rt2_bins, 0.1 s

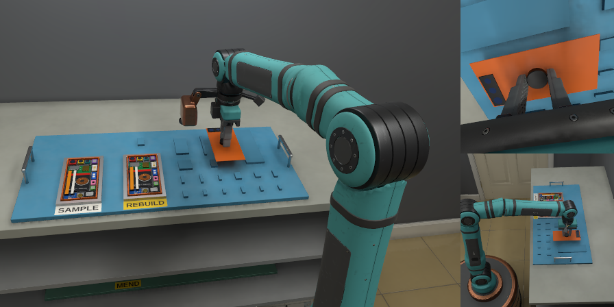R 641 145 63, 1 0 -100, -100 -7 -1, 29. Camera -384 334 710, 82 -17 -55, -15 -99 8

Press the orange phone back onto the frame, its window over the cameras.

0 119 148 128 128 128 128 191
